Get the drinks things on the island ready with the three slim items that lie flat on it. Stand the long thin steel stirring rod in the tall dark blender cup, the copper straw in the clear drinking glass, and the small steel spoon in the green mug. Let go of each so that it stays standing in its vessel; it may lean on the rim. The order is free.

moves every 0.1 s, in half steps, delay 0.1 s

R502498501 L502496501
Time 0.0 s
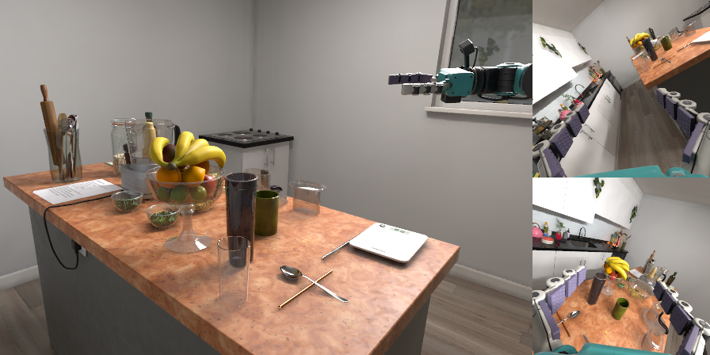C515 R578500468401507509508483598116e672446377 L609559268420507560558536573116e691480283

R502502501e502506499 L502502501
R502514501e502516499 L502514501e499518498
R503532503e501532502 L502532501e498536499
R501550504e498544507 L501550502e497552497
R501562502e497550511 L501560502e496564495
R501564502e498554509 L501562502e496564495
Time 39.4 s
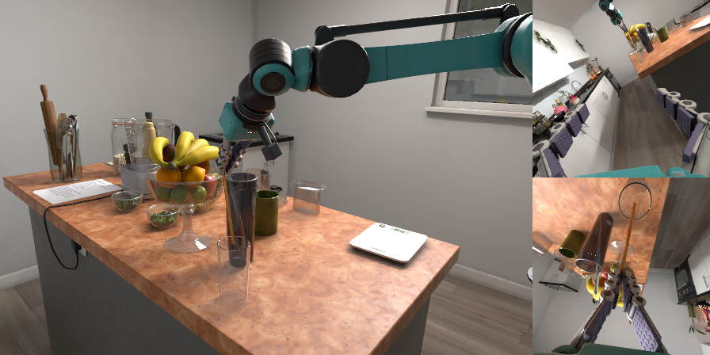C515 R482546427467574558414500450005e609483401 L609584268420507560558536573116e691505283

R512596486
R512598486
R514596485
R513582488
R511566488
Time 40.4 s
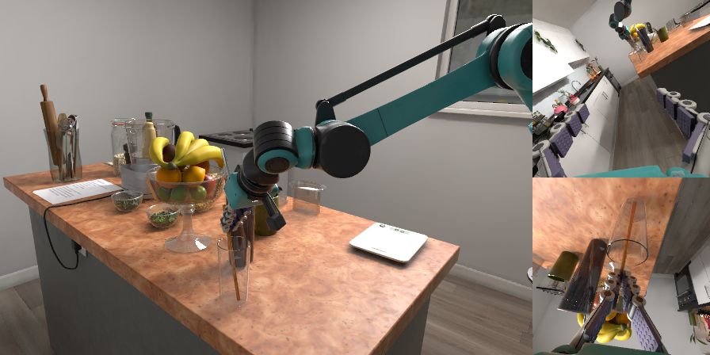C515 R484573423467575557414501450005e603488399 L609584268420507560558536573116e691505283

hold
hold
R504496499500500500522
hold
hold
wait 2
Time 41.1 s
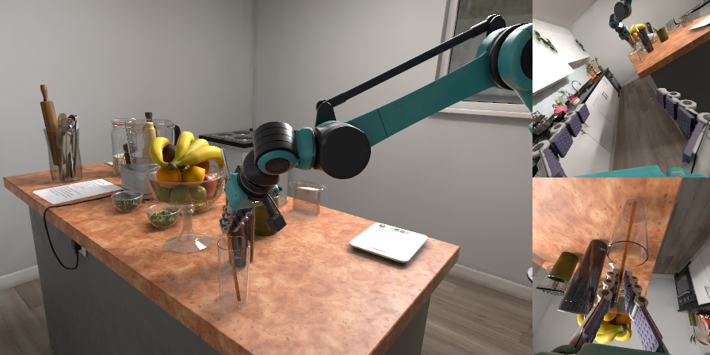C515 R484573423467575557413501450028e603488399 L609584268420507560558536573116e691505283

hold
R505488496
R511474488
R518450476
R525424465
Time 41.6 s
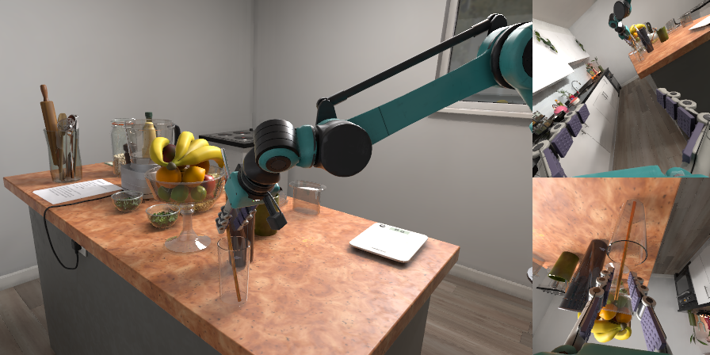C515 R485571422467575557414501450028e605486399 L609584268420507560558536573116e691505283

R528404460501500502540
R526394461501500502540
R520398469500500500540
R515414479500500500540
R511438488500500500527
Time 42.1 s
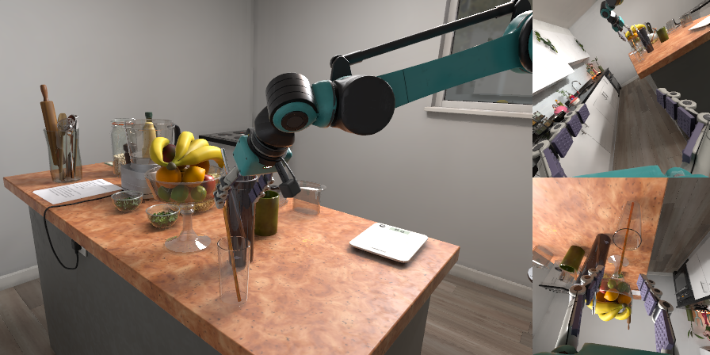C515 R489552415467575557414501450068e613480397 L609584268420507560558536573116e691505283

R507464494
hold
hold
hold
hold
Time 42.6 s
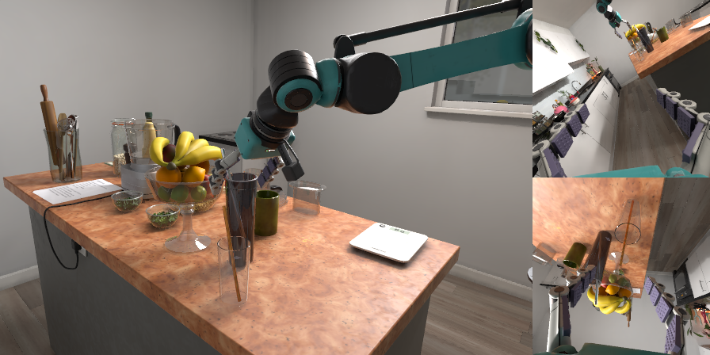C515 R490548414467575557414501450090e614480397 L609584268420507560558536573116e691505283

hold
hold
hold
hold
hold
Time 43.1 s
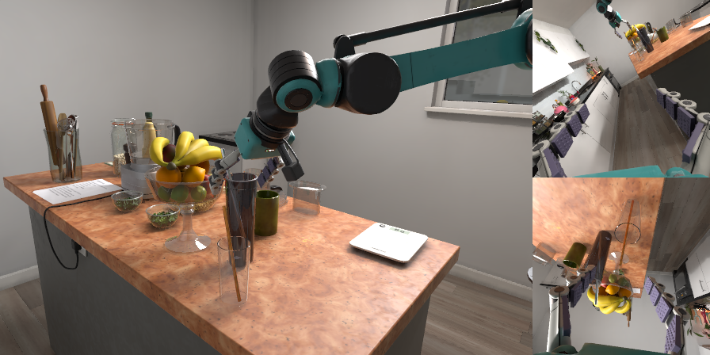C515 R490548414467575557414501450090e614480397 L609584268420507560558536573116e691505283

done
